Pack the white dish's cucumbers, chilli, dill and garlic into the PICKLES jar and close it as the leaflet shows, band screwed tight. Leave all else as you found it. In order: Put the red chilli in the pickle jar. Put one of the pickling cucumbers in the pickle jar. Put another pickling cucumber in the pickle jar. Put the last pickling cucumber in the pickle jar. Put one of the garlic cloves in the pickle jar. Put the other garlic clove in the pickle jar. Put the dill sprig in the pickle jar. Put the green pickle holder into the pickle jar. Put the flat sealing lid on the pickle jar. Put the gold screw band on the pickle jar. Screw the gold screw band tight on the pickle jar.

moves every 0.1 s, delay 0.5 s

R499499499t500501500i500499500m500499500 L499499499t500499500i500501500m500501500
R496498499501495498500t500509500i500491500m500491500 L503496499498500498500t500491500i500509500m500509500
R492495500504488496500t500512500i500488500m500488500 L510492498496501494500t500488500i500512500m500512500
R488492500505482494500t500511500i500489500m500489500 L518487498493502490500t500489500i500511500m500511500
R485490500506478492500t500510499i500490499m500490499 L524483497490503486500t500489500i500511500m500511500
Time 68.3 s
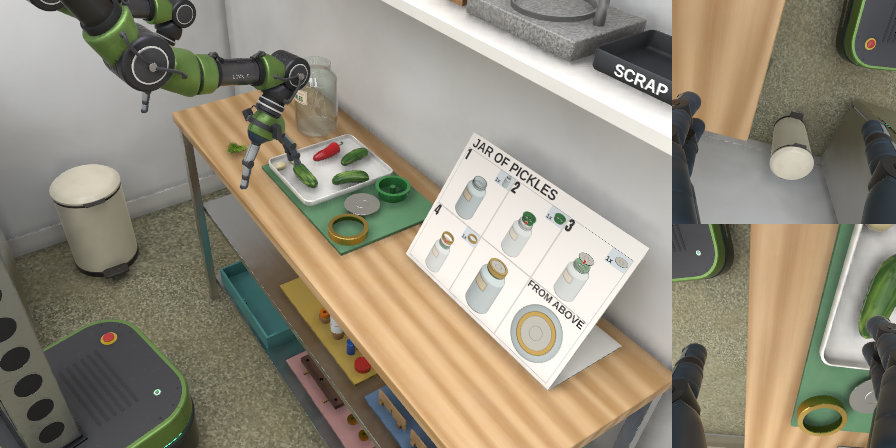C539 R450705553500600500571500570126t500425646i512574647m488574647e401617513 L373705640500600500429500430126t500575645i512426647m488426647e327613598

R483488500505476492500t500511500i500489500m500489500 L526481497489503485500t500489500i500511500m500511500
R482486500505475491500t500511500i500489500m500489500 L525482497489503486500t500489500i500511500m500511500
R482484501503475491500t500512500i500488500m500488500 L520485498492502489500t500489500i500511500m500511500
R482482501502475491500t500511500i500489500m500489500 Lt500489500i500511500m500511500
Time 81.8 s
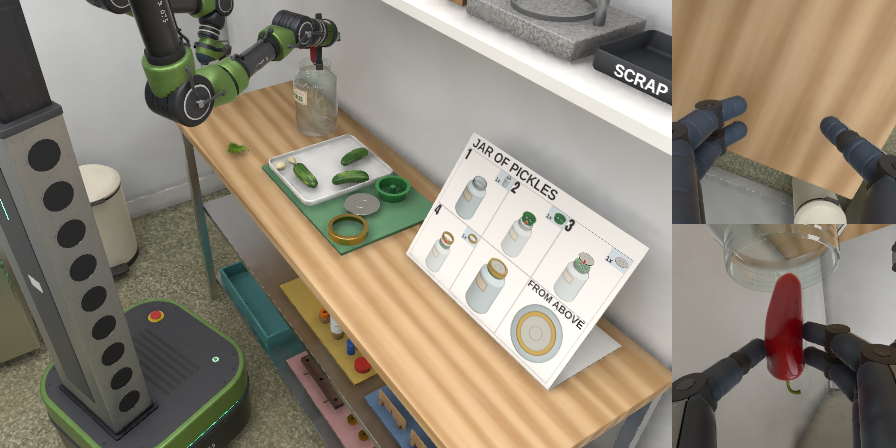C539 R475666645487550586401500485027t500478645i512522647m488522647e414642524 L405712668524596486435504424060t500539645i512462647m488462647e354625626

R499503499t500498500i500502500m500502500
Rt500497500i500504500m500504500
Rt500496500i500504500m500504500
Rt500494500i500505500m500505500
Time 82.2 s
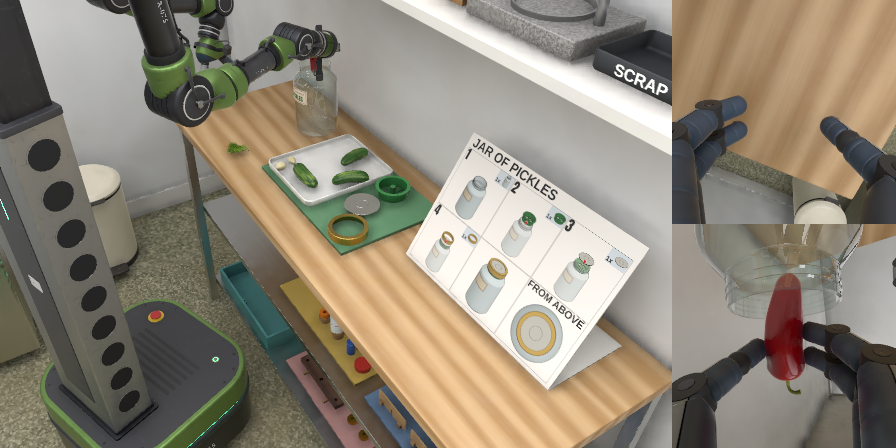C539 R474673644487550586401500485027t500478645i512522647m488522647e413642524 L405712668524596486435504424060t500539645i512462647m488462647e354625626

hold
Rt500497500
hold
hold
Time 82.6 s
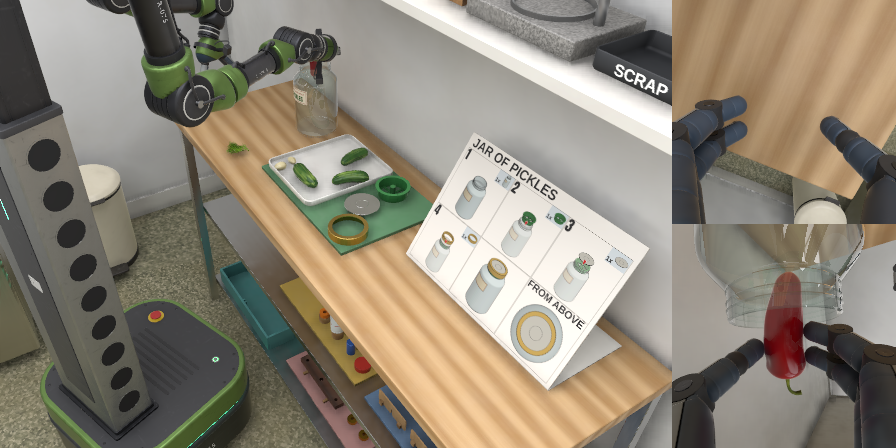C539 R474675644487550586401500485033t500475645i512525647m488525647e413642523 L405712668524596486435504424060t500539645i512462647m488462647e354625626

hold
hold
hold
R500490494497499499500
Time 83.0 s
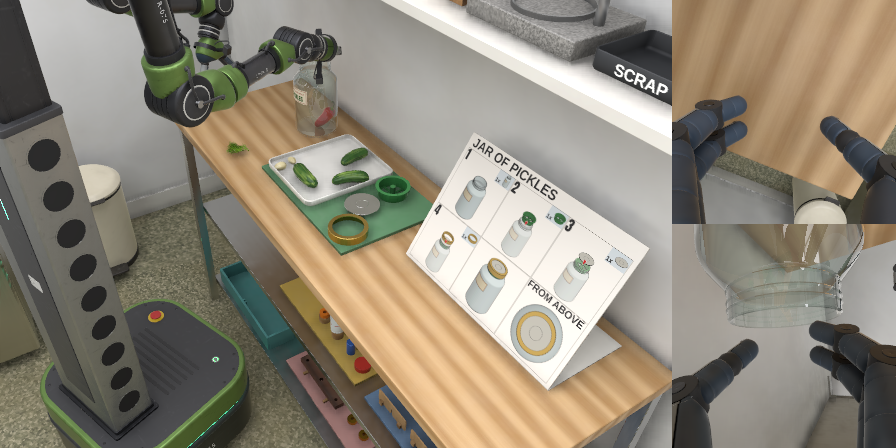C539 R474675644487550586401500485042t500470645i512529647m488529647e413642523 L405712668524596486435504424060t500539645i512462647m488462647e354625626

R500481487493498498500t500497500i500503500m500503500
R500479476487496496500
R498484466482494494500
R495496455478493493500
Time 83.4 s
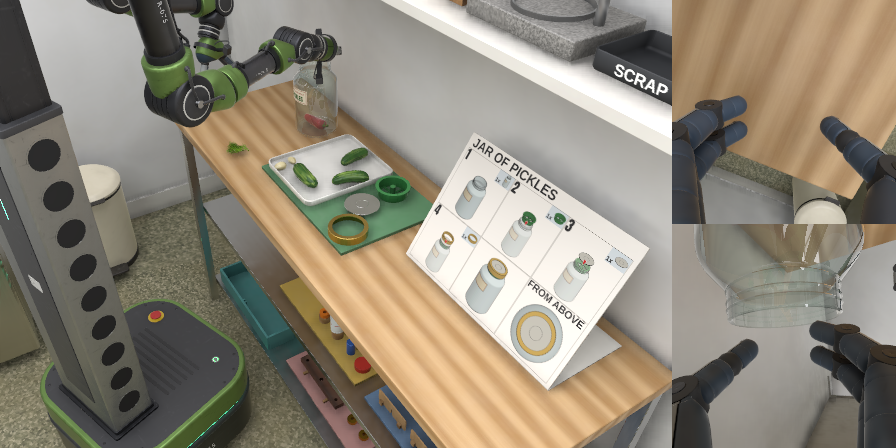C539 R474675644487550586401500485042t500470645i512529647m488529647e413642523 L405712668524596486435504424060t500539645i512462647m488462647e354625626

R493507446477493492500
R491518439476493492500
R490524435476493492500
R488529434477493493500
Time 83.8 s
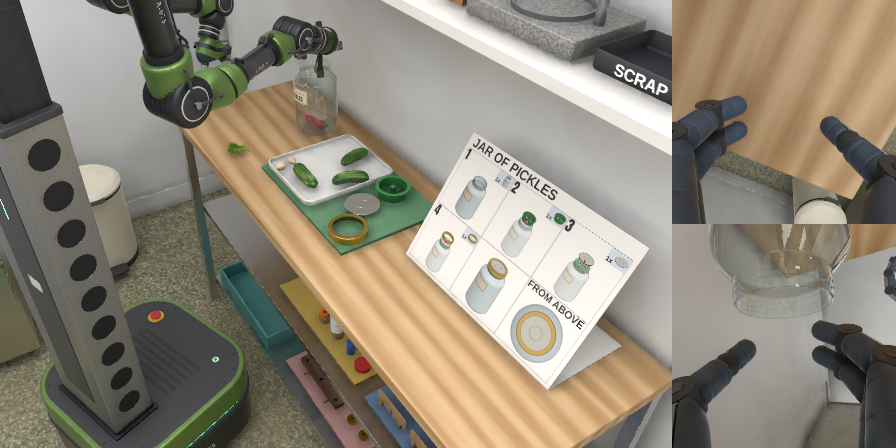C539 R475670640487557581402502483046t500468645i512531647m488531647e413642523 L405712668524596486435504424060t500539645i512462647m488462647e354625626

R488533434477493493500
R488536435477494493500
R488539437477494493500
R488542440477494493500
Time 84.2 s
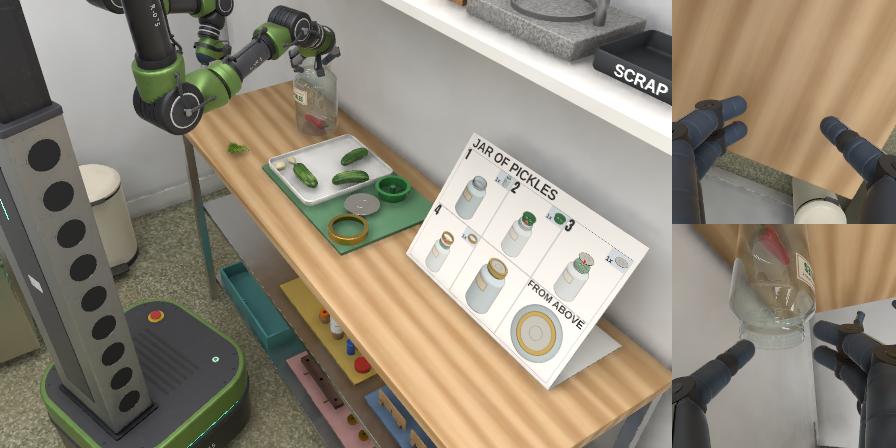C539 R473673623487576563403505475047t500467645i512532647m488532647e409643518 L405712668524596486435504424060t500539645i512462647m488462647e354625626

R488546444476494493500
R490549452476494493500
R492549462477494494500
R495544475480495495500
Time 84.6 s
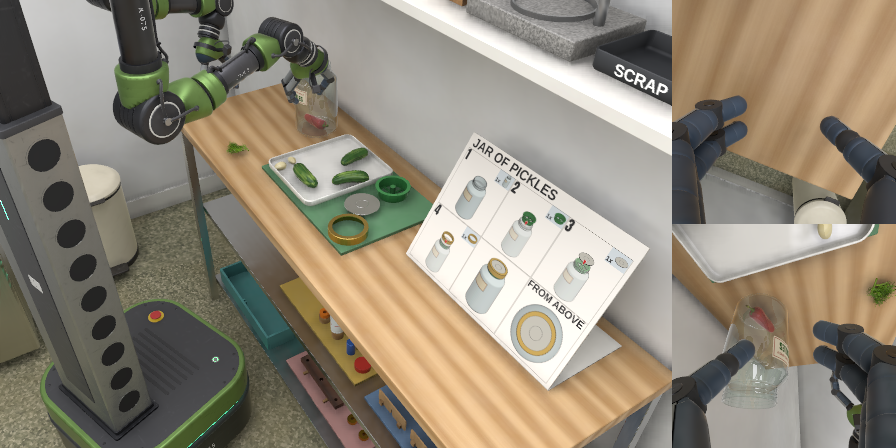C539 R470684602490590542406506466047t500467645i512532647m488532647e402643509 L405712668524596486435504424060t500539645i512462647m488462647e354625626

R496535486484496496500
R498522494490497497500
hold
hold
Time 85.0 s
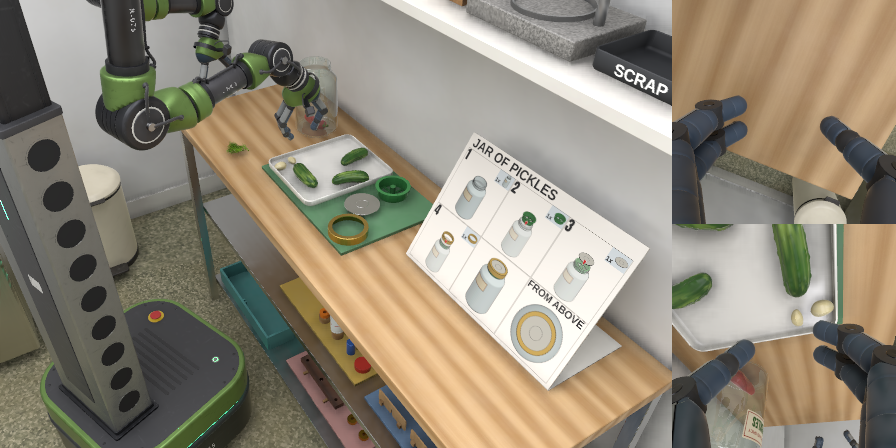C539 R467699585496598517409503459047t500467645i512532647m488532647e397642503 L405712668524596486435504424060t500539645i512462647m488462647e354625626

hold
hold
R500509499t500499500i500501500m500501500
R500519498500501500500
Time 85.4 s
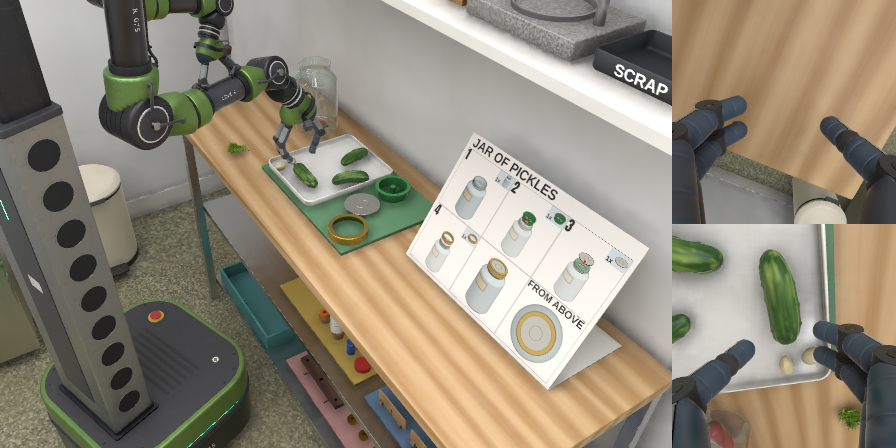C539 R466710580500600501411500455047t500467645i512532647m488532647e398642503 L405712668524596486435504424060t500539645i512462647m488462647e354625626

R500527498
R500529498
R500524498500501500500
R500519499
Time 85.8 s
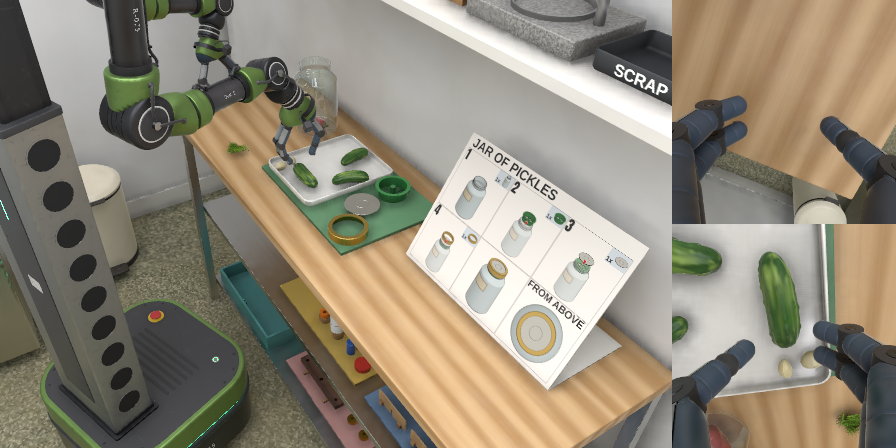C539 R466710579500600500411500454047t500467645i512532647m488532647e398642503 L405712668524596486435504424060t500539645i512462647m488462647e354625626

hold
hold
hold
Rt500504500i500495500m500495500
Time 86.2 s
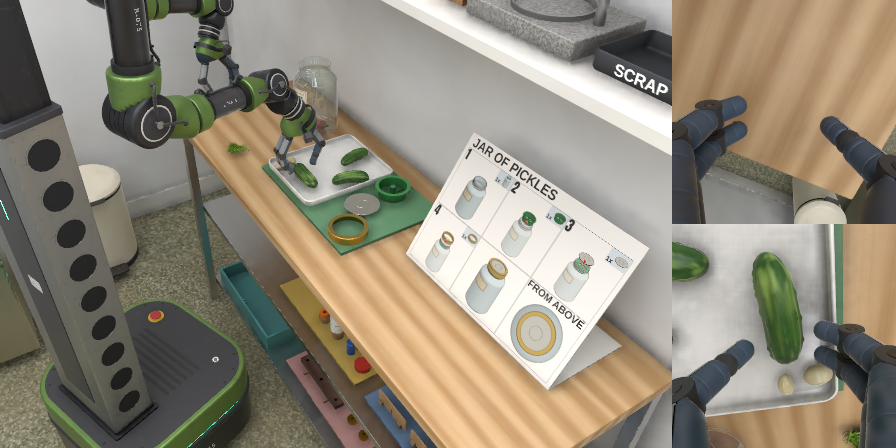C539 R466718579500600500411500455049t500466645i512532647m488533647e399642504 L405712668524596486435504424060t500539645i512462647m488462647e354625626

R499500499t500512500i500488500m500488500
Ri500488500m500487500
Rt500512500i500487500m500487500
Rt500502499i500498499m500498499
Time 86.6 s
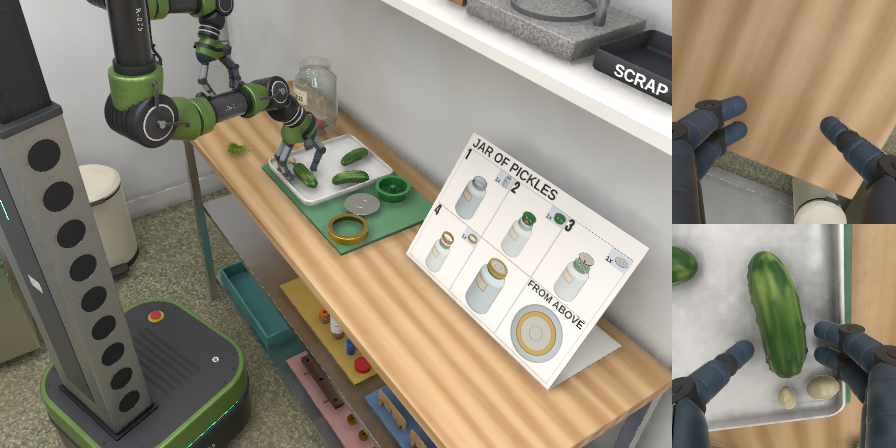C539 R466722579500600500410500456049t500466645i512532647m488533647e400642505 L405712668524596486435504424060t500539645i512462647m488462647e354625626

Rt500506498i500494498m500494498
Rt500511497i500491497m500491497
Rt500512497i500490498
Rm500491498
